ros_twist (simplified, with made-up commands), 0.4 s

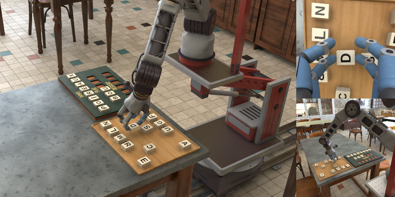R 813 262 58, 4 -34 -94, -99 -11 0, 34, tips 18 -25 146, 18 24 147, -18 26 147, -18 -27 147. Base. Camera 1491 1342 936, -49 -70 -52, -83 55 4

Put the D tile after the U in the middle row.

twist: {linear: {x: -0.029, y: -0.198, z: 0.029}, angular: {x: 0.02, y: 0.04, z: -0.07}}
gripper: {position: 0.034}
thumb: {thumb_x: 0.000, thumb_y: 0.000, thumb_z: 0.000}
index: {index_x: 0.000, index_y: 0.000, index_z: 0.000}
middle: {middle_x: 0.000, middle_y: 0.000, middle_z: 0.000}
ring: {ring_x: 0.000, ring_y: 0.000, ring_z: 0.000}
cmd_vel: {linear: {x: 0.000, y: 0.000}, angular: {z: 0.000}}
